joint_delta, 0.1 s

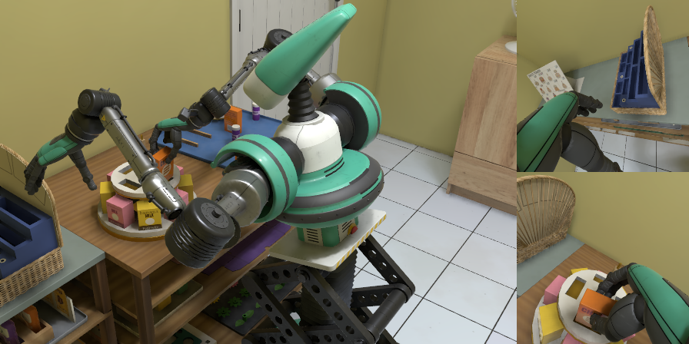R joints 127 14 -95 118 61 -76 111, 434 136 974, 13 27 -95, 98 9 16, 23, tips 15 26 124, 24 65 125, 7 65 125, -10 43 56, -22 41 51. L joints 81 117 -35 120 91 -88 45, 359 490 1087, -1 0 -100, -81 -59 1, 96, tips 15 12 123, 21 -106 124, 4 -106 125, -13 -107 122, -28 -104 102. Torso joints 163. Base. Camera -585 1079 1753, 51 -69 -52, -80 -60 2

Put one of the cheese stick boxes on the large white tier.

R496495498500497499505485t501512497i499493498m499495498r500499500l500500500 B500500500
